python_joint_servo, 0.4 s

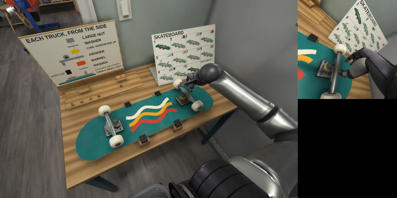R joints 151 104 34 117 -124 -72 45, 443 -398 151, 0 0 -100, 91 -40 0, 17, tips 13 19 105, 13 61 105, 6 37 63, -8 34 55. Torso joints 789. Base. Head -25 52. Camera 118 -34 635, 56 -26 -79, -42 -91 0
arm.servo_j([2.635, 1.810, 0.595, 2.034, -2.165, -1.254, 0.778])
arm.gripper.move(0.017)
arm.move_thumb(0.013, 0.019, 0.105)
arm.move_index(0.013, 0.061, 0.105)
arm.move_middle(0.006, 0.037, 0.063)
arm.move_ring(-0.008, 0.034, 0.055)
torso.move(0.789)
base.move(0.000, 0.000, 0.000)
head.move(-0.435, 0.906)

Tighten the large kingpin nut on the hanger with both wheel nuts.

arm.servo_j([2.616, 1.856, 0.664, 1.917, -1.752, -1.114, -0.020])
arm.gripper.move(0.012)
arm.move_thumb(0.013, 0.024, 0.104)
arm.move_index(0.013, 0.054, 0.104)
arm.move_middle(0.006, 0.037, 0.062)
arm.move_ring(-0.008, 0.034, 0.056)
